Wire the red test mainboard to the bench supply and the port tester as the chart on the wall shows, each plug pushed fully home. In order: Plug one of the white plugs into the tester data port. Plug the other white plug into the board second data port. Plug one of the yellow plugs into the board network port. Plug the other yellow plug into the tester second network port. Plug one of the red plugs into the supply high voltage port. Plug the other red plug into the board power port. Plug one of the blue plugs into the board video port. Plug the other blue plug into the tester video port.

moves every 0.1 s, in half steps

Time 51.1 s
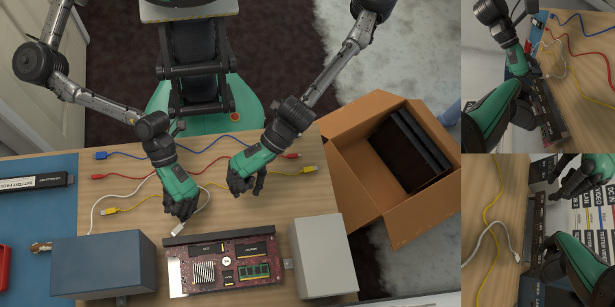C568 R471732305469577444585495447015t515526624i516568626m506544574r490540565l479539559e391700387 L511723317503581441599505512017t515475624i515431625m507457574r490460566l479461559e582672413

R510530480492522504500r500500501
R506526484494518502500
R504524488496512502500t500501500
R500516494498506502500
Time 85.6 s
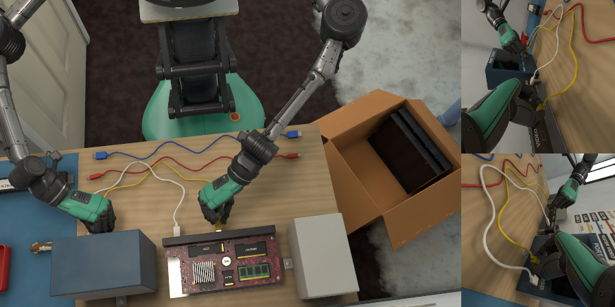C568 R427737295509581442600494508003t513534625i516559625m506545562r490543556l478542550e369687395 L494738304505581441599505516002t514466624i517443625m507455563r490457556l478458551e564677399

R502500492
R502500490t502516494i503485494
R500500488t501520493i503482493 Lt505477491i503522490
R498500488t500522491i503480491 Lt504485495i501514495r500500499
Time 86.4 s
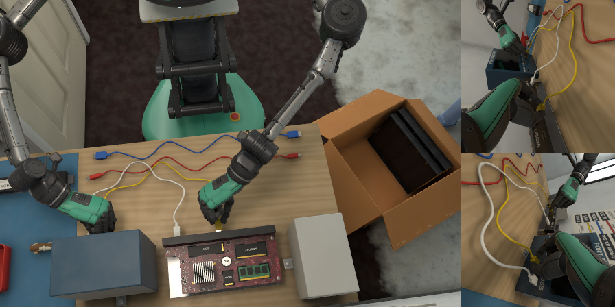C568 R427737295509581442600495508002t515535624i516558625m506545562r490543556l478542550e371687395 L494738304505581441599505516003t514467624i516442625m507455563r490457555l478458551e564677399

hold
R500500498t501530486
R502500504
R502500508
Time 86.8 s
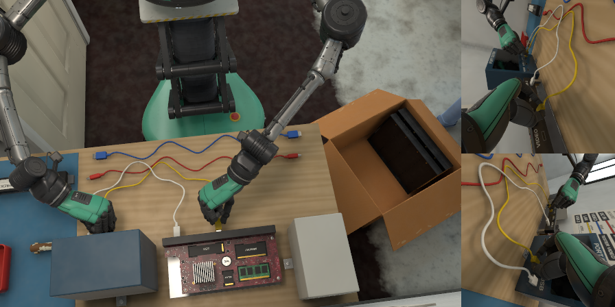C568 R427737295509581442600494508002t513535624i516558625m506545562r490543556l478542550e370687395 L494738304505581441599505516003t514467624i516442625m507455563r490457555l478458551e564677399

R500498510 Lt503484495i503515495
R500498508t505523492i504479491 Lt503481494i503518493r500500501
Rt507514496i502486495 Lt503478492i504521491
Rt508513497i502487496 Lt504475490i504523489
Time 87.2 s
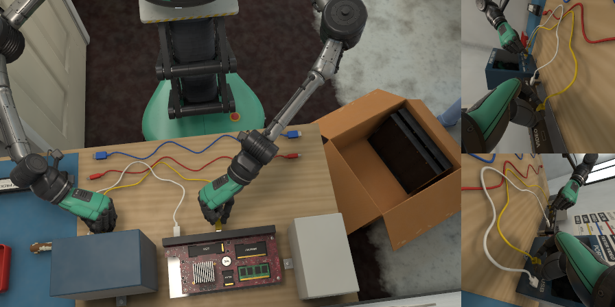C568 R428737296509581442600495508001t508535624i516558625m506545562r490543556l478542550e369687396 L494738304505581441599505516003t514466624i516442625m507455563r490457556l478458551e564677399

Rt508514496 Lt504472488i505526487
Ri502487495 Lt505469487i506528486
hold
hold
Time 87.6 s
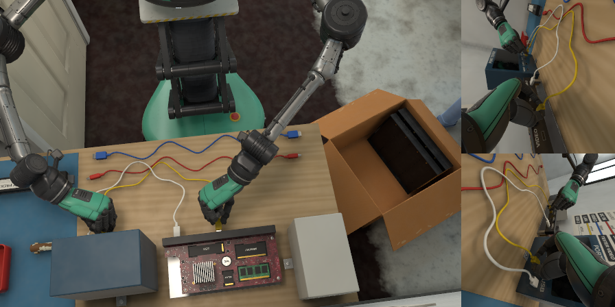C568 R427737296509581442600494508003t513534624i516559625m506545562r490543556l478542550e369687396 L494738304505581441599505516002t514466624i516443625m507455563r490457556l478458551e564677399

hold
R502498498
R504498498
R506498496t502515495
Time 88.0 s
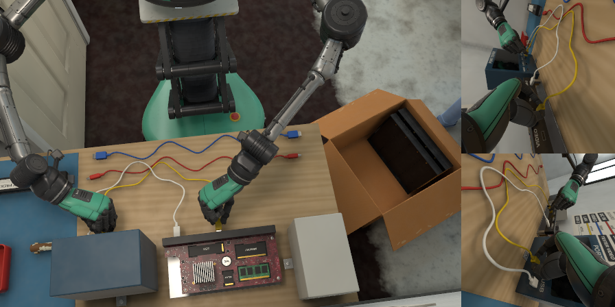C568 R428737296509581442600494508003t513534624i516559625m506545562r490543556l478542550e369687396 L494738304505581441599505516002t514466624i516443625m507455563r490457556l478458551e564677399

R504500494
R502500492
R500500490
R500500490
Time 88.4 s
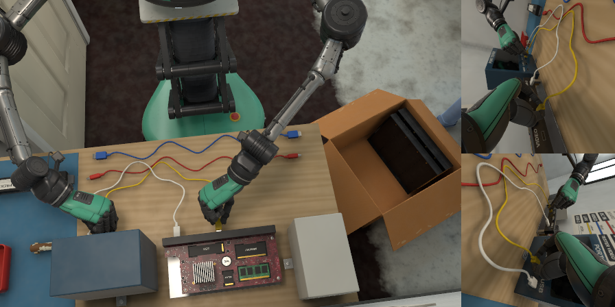C568 R428737295509581442600494508002t512535624i516559625m506545562r490543556l478542550e370687395 L494738304505581441599505516002t514466624i516443625m507455563r490457556l478458551e564677399

R500500490
Rt503517494i503484494
Rt503521492i503481492
Rt504524491i504478491 Lt504477491i504521491r500500499
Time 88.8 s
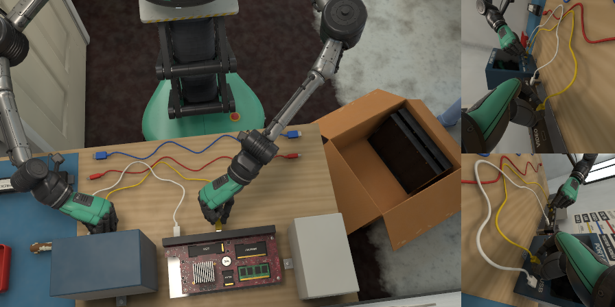C568 R428737294509581442600494508002t513535624i516559625m506545562r490543556l478542550e371688394 L494738304505581441599505516002t513466624i516443625m507455563r490457556l478458551e564677399

Rt504526490i505476489 Lt503481493i503517493
Rt504529488i505473487 Lt503483494i503515494
Rt505530487i506472486 Lt502486495i502513495
hold
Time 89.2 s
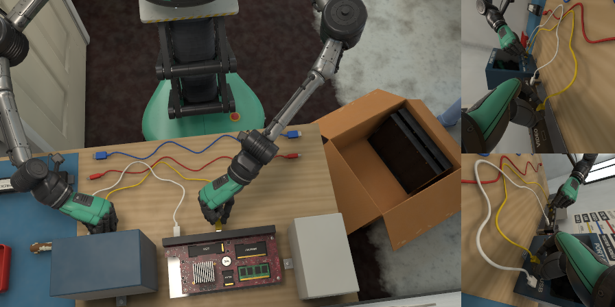C568 R428737294509581442600494508002t513535624i516558625m506545562r490543556l478542550e371688394 L494738304505581441599505516003t514466624i516442625m507455563r490457556l478458551e564677399

hold
R502502490 L502504492t503481494i503518493
R504502484 L502506486t503486496i503513495
R504498484 L502502486t503482494i503516494
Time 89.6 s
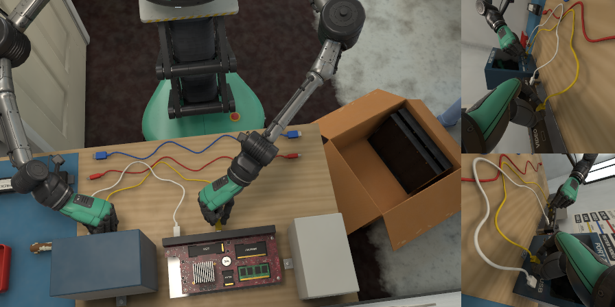C568 R429737293509581442600494508002t513535624i516558625m506545562r490543556l478542550e372688393 L494738303505581441599505516003t515467624i517443625m507455563r490457556l478458551e563678399

R502496486 L504498486t502479492i503519492
R502502486 L504502486t502476491i503521491
R502506486 L504506486t502473489i505524489
R500504486 L504504486t502471488i505527487
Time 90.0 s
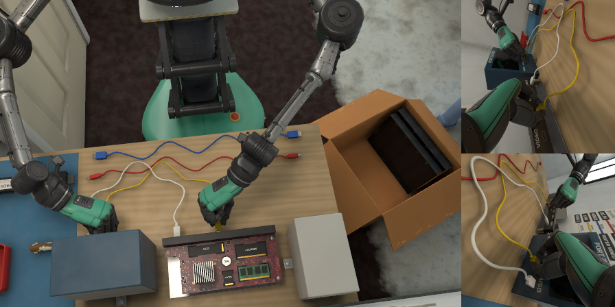C568 R429737293509581442600494508002t514535624i516558625m506545562r490543556l478542550e373688393 L494738303505581441599505516003t515466624i516443625m507455563r490457556l478458551e563679398

R500500486 L504500486t502470487i506528486
R500502484 L504502484
R500506484 L504506484
R500504484t502530486 L504504484
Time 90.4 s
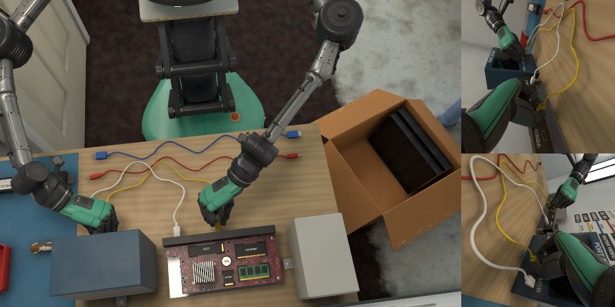C568 R429737292509581442599494508002t515535625i516558624m506545562r490543556l478542550e373688392 L494738303505581441599505516002t515466624i516443625m507455563r490457556l478458551e562679398

R500500484 L506500482
R500502482 L506504482
R500506482 L506508482
R502504486 L504506486
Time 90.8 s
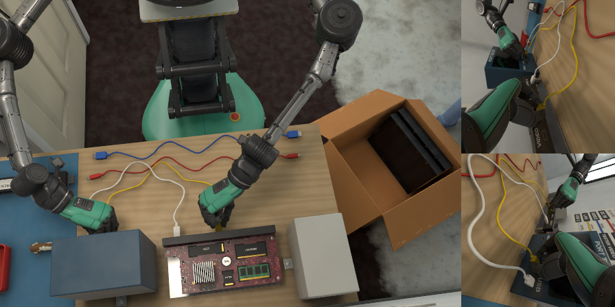C568 R429737291509581442600494508002t514535624i516558624m506545562r490543556l478542550e374688392 L494738302505581441599505516002t515466624i516443625m507455563r490457556l478458551e562679398

R500500486 L504502486
hold
R500502486
R500502490 L504502490
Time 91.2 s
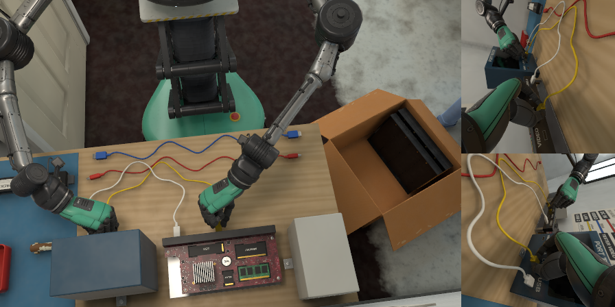C568 R429737291509581442600495508002t514535624i516558624m506545562r490543556l478542550e374688392 L494738302505581441599505516002t515466624i516443625m507455563r490457556l478458551e562679398

R500502494t501530487 L502502494t501470487
R500502494 L502502494
hold
hold
R500500496t501516495i503485495 L502500496t501484495i503515494
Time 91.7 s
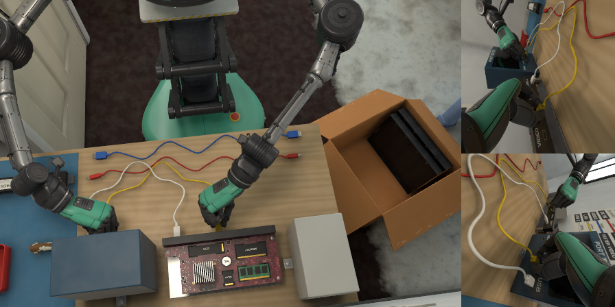C568 R429737292509581442600494508002t514535624i516558625m506545562r490543556l478542550e374688392 L494738302505581441599505516002t514466624i516443625m507455563r490457556l478458551e562679398

R500498498t501500500i500499500 L502498498t501500500i500501500
Rt500499500i500501500 Lt500501500i500499500
R500500498t500499500i499501500 Lt500502500i499499500
Rt499499499i499502499 Lt499502500i499499500
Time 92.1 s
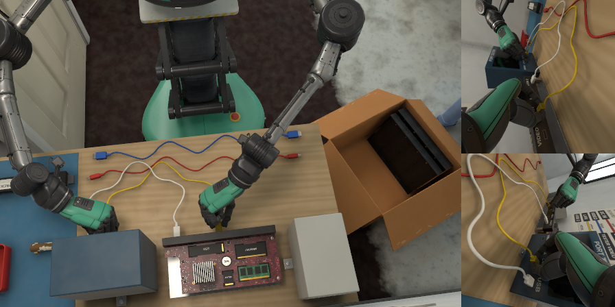C568 R429737291509581442600494508005t514533625i516560625m506545562r490543556l478542550e373688392 L494738302505581441599505516006t515468624i516440625m507455563r490457556l478458551e563679398

Rt500498500i500502500 Lt500503500i500499500
Rt500493500i499507500m500499504r500498504l501498502 Lt500505500i500494500m500501504r500501504l500501503
Rt501494500r500499503l501498505 Li499493499r500501503
Rt501496500i500504500m500499508r500498507l500499504 Lm499501508r500502507l501502506
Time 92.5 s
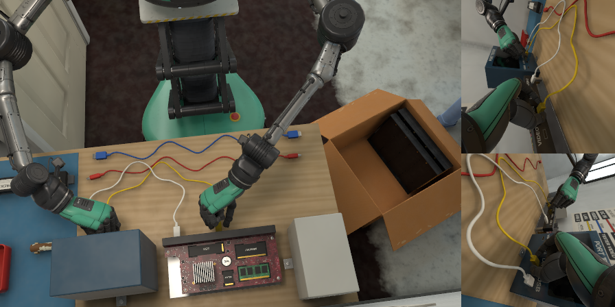C568 R429737291509581442600494508013t514528624i515566625m506544565r490542558l479540552e373688392 L494738301505581441599505516012t514472624i516435625m507456565r490458558l478459553e563679398

Rm500500503r500500504l500499506 Li499498500r500501504
R500496502i500499500m500500502r500500504l500499505 L498496502l500500503
R498480506m500500502r500500502l501499505 L498480508m500499503r500500502l500500502
R498464512500504500500r500500502 L502464514500498500500m500500502r500500502l500500502e516466506
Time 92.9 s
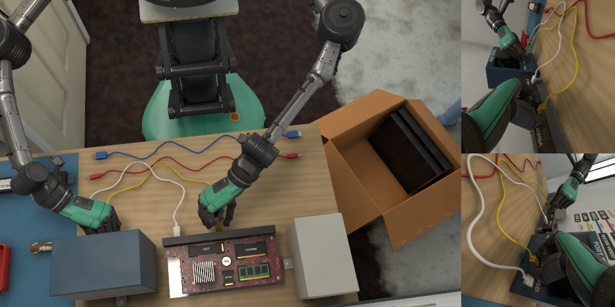C568 R429736292509581442600494508014t515526624i515567625m506544569r490542563l478539558e372687393 L494737302505581441599505516014t514473624i515432625m506457571r490459562l478460557e563678399

R495460526500514502500m500501503e466470521 L515460526500486500500m500500502
R491468536500524502500m500500502r500499501e455464533 L529466539500474500500m500500502r500500502
R491474542500532500500m500500502r500499501 L539474547500468500500l500500501
R491482544500536500500m500500502 L543482549500464500500
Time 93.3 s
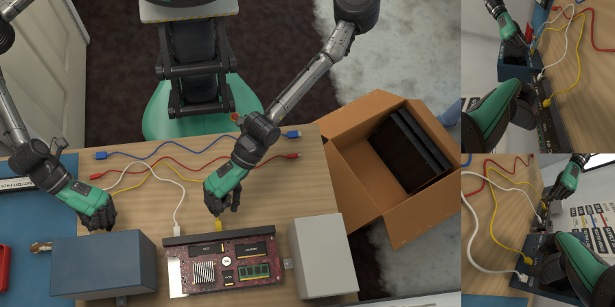C568 R427728298499581441600495492014t515526624i515567625m507544572r490541565l479539560e364681399 L500729309514580442595505531014t514473624i515433625m506457573r490459565l478461559e570666403

R493488542500538500500r500499501 L543488545500462500500m500500501r500501501
R493492540500538500500m500500502 L543490541500460502500
R493496538500538500500 L541494541500460502500
R491500536500540500500 L539500539500460500500
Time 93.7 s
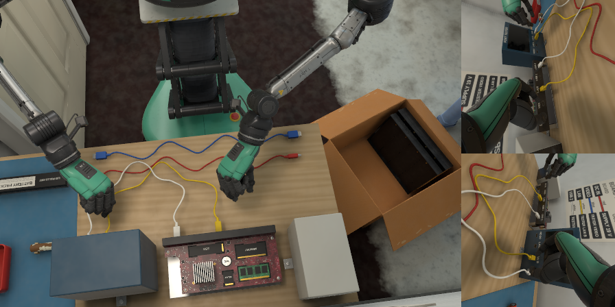C568 R425727307483580443594495466014t515526624i515567625m507544574r490540566l479539560e358677406 L509727319529581448583506556014t514473624i515433625m506457574r490460566l478461560e579668410

R493504534500540498500 L535504537500462500500
R493506530500538500500 L535508537500462500500
R493508530500538500500 L537508535500462498500
R493506530500540500500 L535510535502462498500
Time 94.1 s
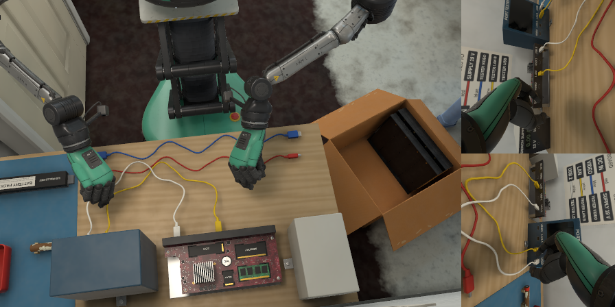C568 R423728313471581449583495444014t515526624i515567625m507544574r490540566l479539560e356678409 L516728326540581457567506574014t514473624i515433625m506457574r490460566l478461560e582671413

R493506532500540500500 L535508535500460500500
R493508532500538500500 L537508535500460500500e502502502
R493510532500538502500 L537510537500462500500
R493508530500538502500e512502482 L535510535502462498500
